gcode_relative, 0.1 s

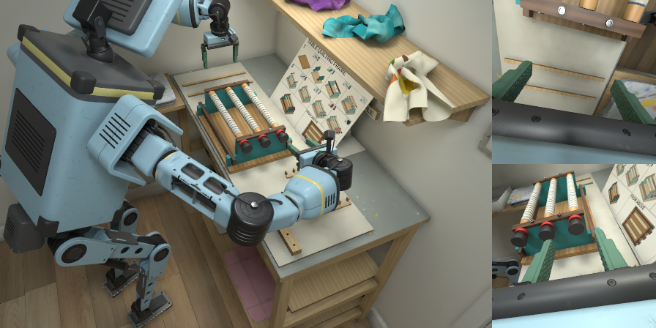R 505 -426 172, 32 90 -30, 94 -34 -1, 56. L 613 73 196, 0 0 -100, -94 34 0, 110. Base. Camera -256 -940 992, 50 49 -71, 72 -69 3

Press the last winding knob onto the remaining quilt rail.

M2
